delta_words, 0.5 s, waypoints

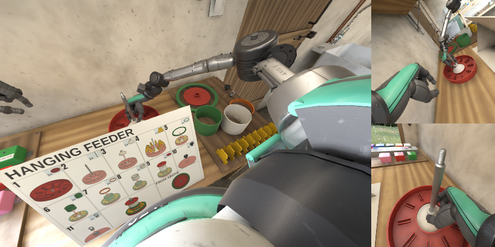R -223 456 360, -13 87 -48, -96 1 29, 13, tips 15 27 124, 15 66 126, 6 45 62, -10 43 56, -22 42 50. L -475 278 260, 25 94 23, -70 34 -62, 5, tips 15 -33 125, 16 -61 126, 6 -44 75, -10 -40 66, -22 -39 60. Base. Head -31 50. Camera 517, 2 80 60, 100 -3 0

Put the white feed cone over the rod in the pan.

R right 6 up 35 away 19 ccw 1 open 13t500490500i500510500m500499505r500498504l500499503 L right 0 tipaway 0 close 1t500500500i500500500m500500499r500500500l500500500 B500500500
